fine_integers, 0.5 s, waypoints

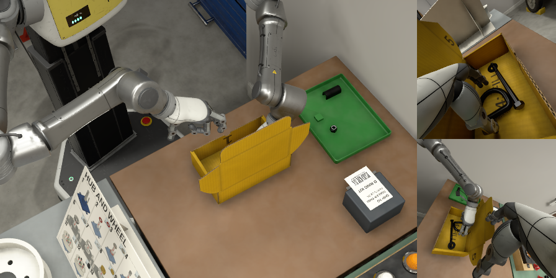R 566 -31 327, 0 0 -100, 55 84 0, 104, tips 9 -10 133, 26 112 135, 7 113 135, -11 43 72. L 610 141 29, 0 0 -100, 0 100 0, 88, tips 10 0 134, 26 -102 136, 7 -106 136, -11 -43 71. Base. Camera 1268 -539 1646, -42 33 -85, 68 73 -5
56577,-3131,32666,9017,30088,7,10370,876,-999,13304,2610,11229,13493,697,11279,13502,-1063,4328,7173,61020,14134,2864,24,31383,-31,8794,1033,-3,13370,2578,-10215,13571,694,-10620,13572,-1076,-4336,7138,0,0,0

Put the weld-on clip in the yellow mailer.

56533,-3098,32702,9013,30076,12,10370,845,-1013,13322,2605,11256,13503,646,11256,13478,-1065,4332,7169,59867,17339,10808,-1694,31377,-17,7474,1182,-846,13369,2578,-9469,13561,691,-9856,13559,-1077,-4328,7137,4,3,2
